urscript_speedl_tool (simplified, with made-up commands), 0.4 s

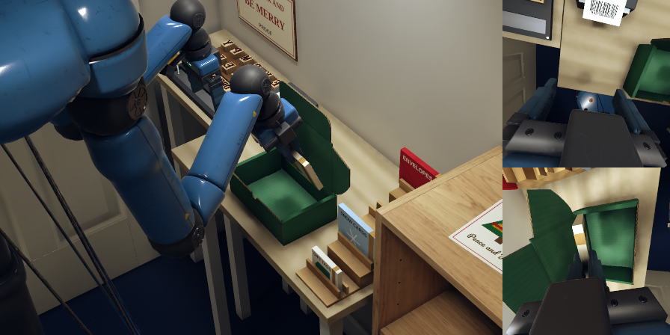R 3 1103 1337, 32 93 20, -79 38 -49, 11. L -180 1112 1569, 9 99 6, 54 0 -84, 94. Base. Camera 1284, -5 65 76, 100 7 0

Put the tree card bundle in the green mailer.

right: speedl(in_tool([-0.104, 0.019, 0.060, 0.00, 0.00, 0.00]), a=5)
right: rq_move(232)
left: speedl(in_tool([0.000, 0.000, 0.000, 0.00, 0.00, 0.00]), a=5)
left: rq_move(0)
set_base([0.000, 0.000, 0.000])
